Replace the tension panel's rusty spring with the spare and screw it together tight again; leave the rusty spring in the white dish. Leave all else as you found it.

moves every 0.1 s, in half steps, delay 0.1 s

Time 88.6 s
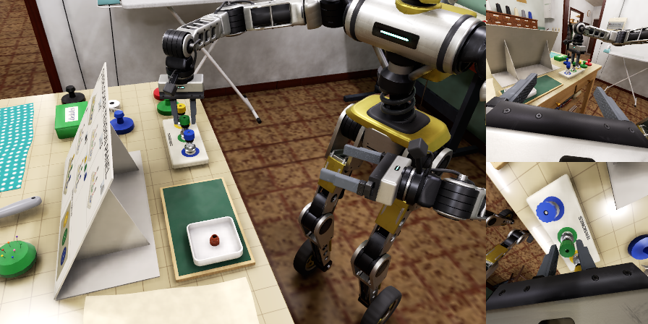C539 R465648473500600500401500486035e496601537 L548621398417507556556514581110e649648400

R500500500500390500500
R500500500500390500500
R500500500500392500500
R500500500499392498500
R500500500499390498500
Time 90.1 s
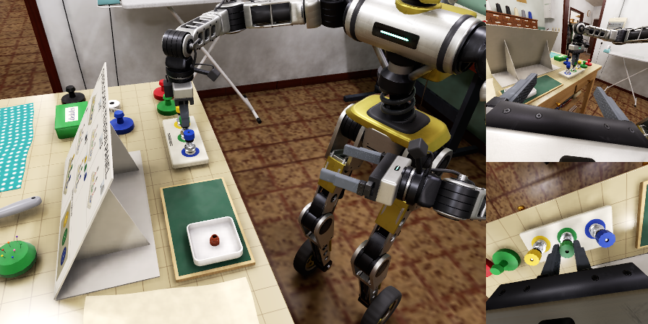C539 R465648473500600500510500400025e495599538 L548621398417507556556514581110e649648400

R500500500502610499500
R500500500502610499500
R501500502502608499500
R501500502502608499500
R501500502502610499500
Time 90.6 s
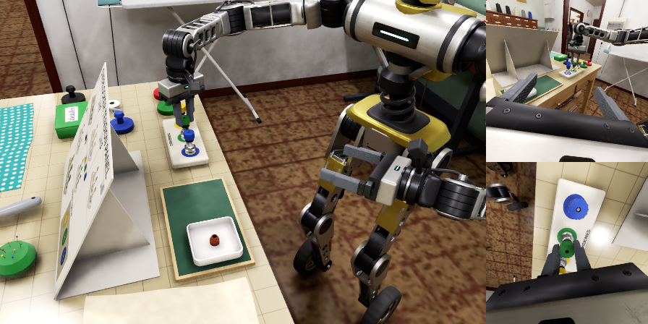C539 R465648472500600500419500441025e496601537 L548621398417507556556514581110e649648400

R501500502502610499500
R501500502502610499500e500498500
R501500502502608499500
R501500502500608497500
R501500502500610497500
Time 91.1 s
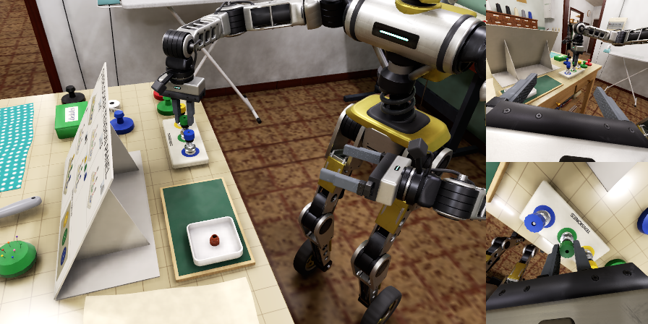C539 R465648472499600500409499541025e496601537 L548621398417507556556514581110e649648400

R501500502502610499500
R501500502500610500500
R501500502500608500500
R503500500502608499500
R503500500500610500500
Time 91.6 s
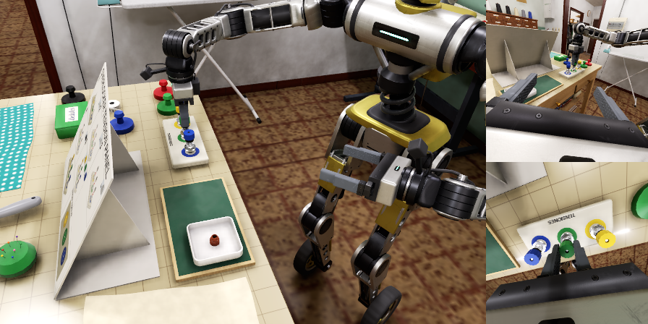C539 R465648473500600500489500599025e496603537 L547621398417507556556514581110e649648400

R503500500500610500500
R503500500500608497500
R503500500499608498500
R502500499500610500500
R502500499500610500500
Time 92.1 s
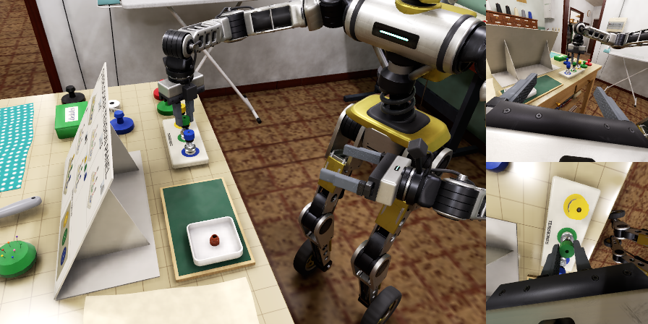C539 R465648473500600500581500559025e497605536 L547621398417507556556514581110e649648400

R502500499500600500500
R502500499500562500500
R500500500500522500500
hold
hold
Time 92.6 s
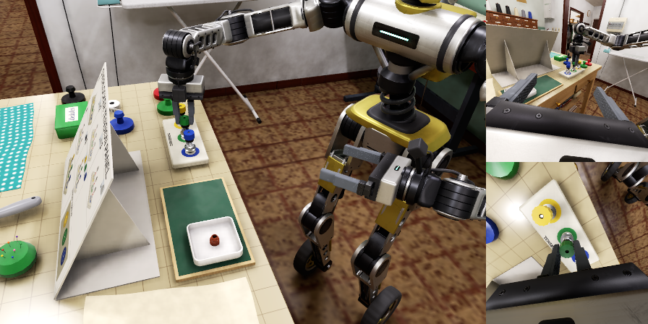C539 R465648473500600500600500493025e497607536 L548621398417507556556514581110e649648400

R502500499500490500510
R502500499500476500500
R500500500500442500500
R498500501500408500500
R498498501500394500500
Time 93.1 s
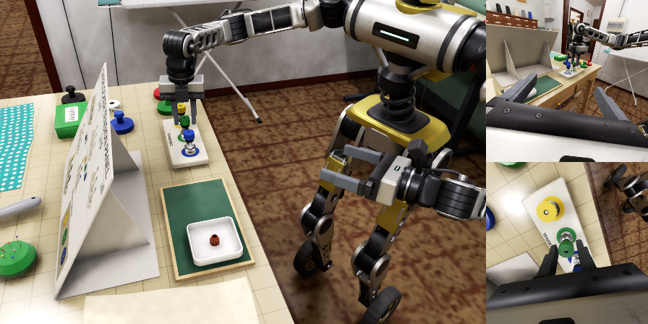C539 R465648473500600500599500516035e497607536 L548621398417507556556514581110e649648400

R500498500500392500500
R500500500500390500500
R500500500500390500500
R500500500500392500500
R500500500500392500500
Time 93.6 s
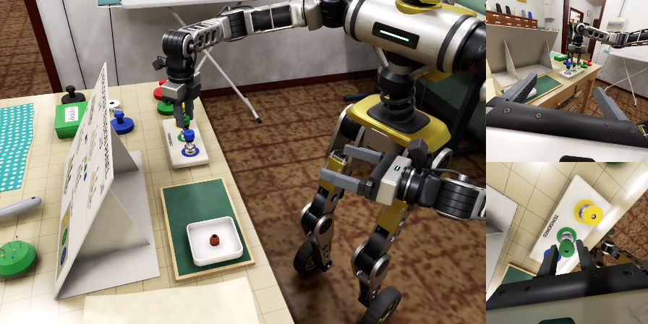C539 R465648473500600500536500593035e496604536 L548621398417507556556514581110e649648400

R500500500497390500500
R500500500497390500500
R500500500500392500500
R500500500500392500500
R500500500500390500500
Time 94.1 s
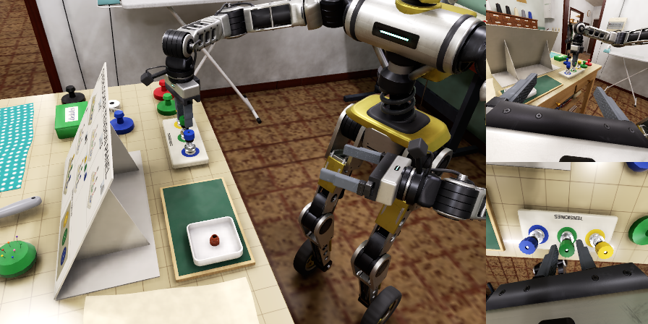C539 R465648473500600500438500579035e496602537 L548621398417507556556514581110e649648400

R500500500498390501500
R500500500498392501500
R500500500500392500500
R500500500500390500500
R500500500500390500500
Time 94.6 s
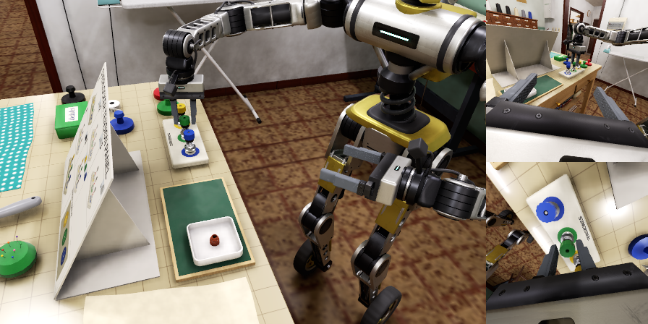C539 R465648473500600500401500486035e496601537 L548621398417507556556514581110e649648400

R500500500500392500500
R500500500500392500500
R500500500500390500500
R500500500500390500500
R500500500500392500500
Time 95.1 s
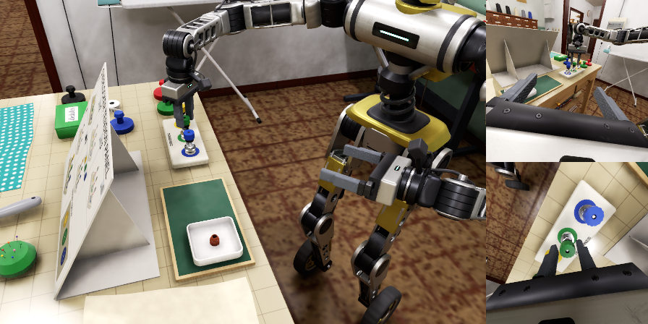C539 R465648473500600500463500407035e496599538 L548621398417507556556514581110e649648400

R500500500500392500500
R500500500500390500500
R500500500500400500483
R500500500499446498500
R500500500500502500500
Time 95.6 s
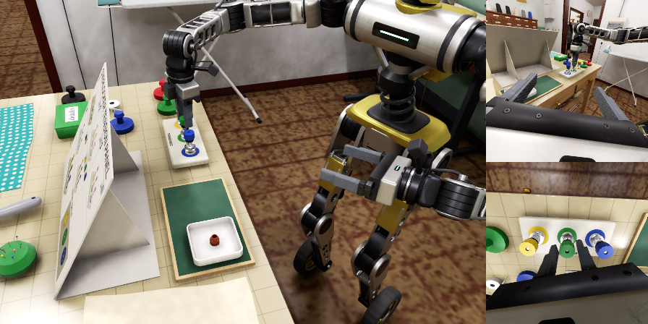C539 R465648473500600500559500419033e495598538 L548621398417507556556514581110e649648400

R500500500500554500500
R500500500500592500500
R500500500500608500500
R500500500500610500490
R500500500500608500500
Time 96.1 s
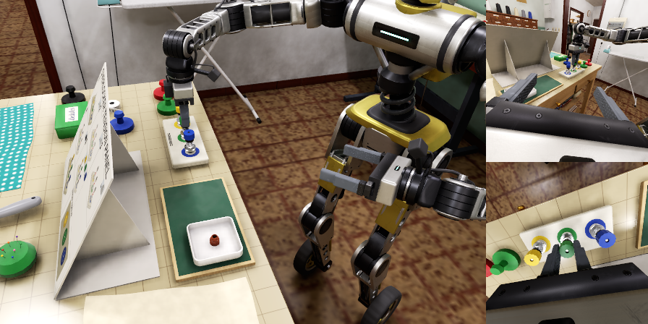C539 R465648473500600500510500400025e495599538 L548621398417507556556514581110e649648400

R500500500500608500500
R498500501500610500500
R498500501500610500500
R500500503500610500500
R501500502502608499500
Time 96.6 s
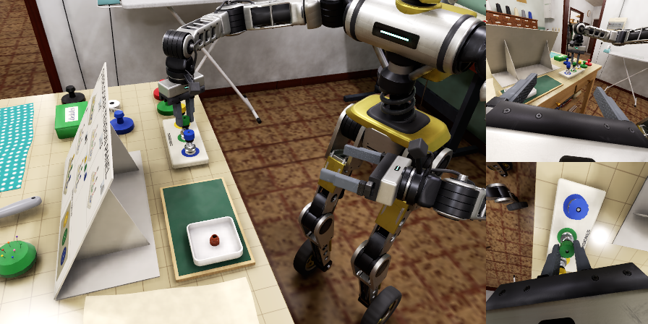C539 R465648472500600500419500442025e496601537 L548621398417507556556514581110e649648400

R501500502502608499500e500498500
R501500502502610499500
R501500502500610500500
R501500502500610500500
R501500502500608497500
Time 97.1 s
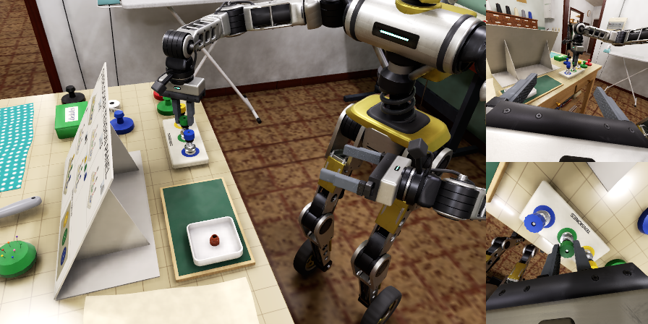C539 R465648472499600500409499541025e496601537 L547621398417507556556514581110e649648400

R501500502500608497500
R501500502500610500500
R501500502500610500500
R503500500500608500500
R503500500500608500500
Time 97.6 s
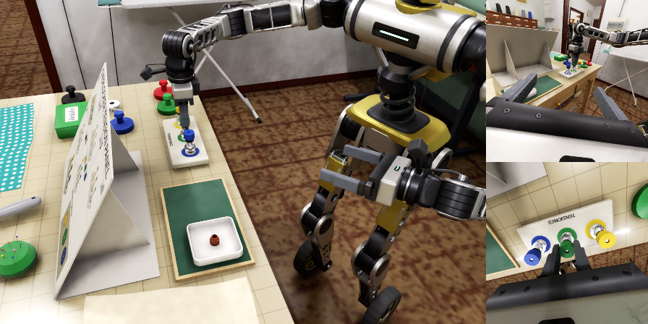C539 R465648473500600500490500599025e496603537 L547621398417507556556514581110e649648400

R503500500500610500500
R503500500500610500500
R503500500500608500500
R502500499499608498500
R502500499499608498500
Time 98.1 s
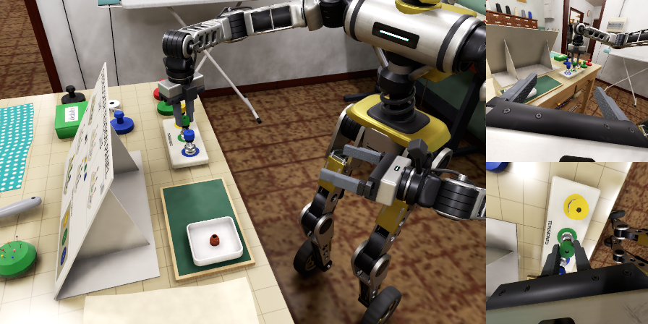C539 R465648473499600500581500559025e497605536 L547621398417507556556514581110e649648400

R502500499500602500500
R502500499500564500500
hold
hold
hold
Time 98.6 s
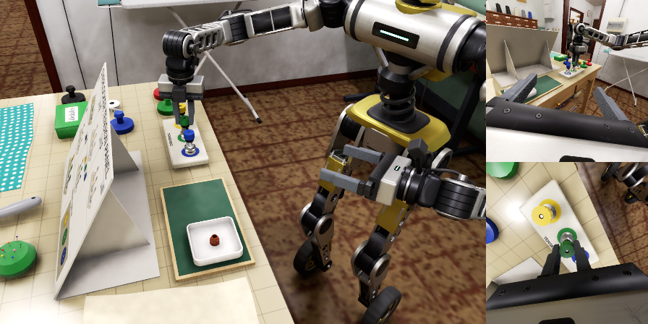C539 R465648473500600500600500493025e497607536 L548621398417507556556514581110e649648400

R500500500500490500510
R500500500500476500500
R500500500500442500500
R500500500500408500500
R500500500500394500500
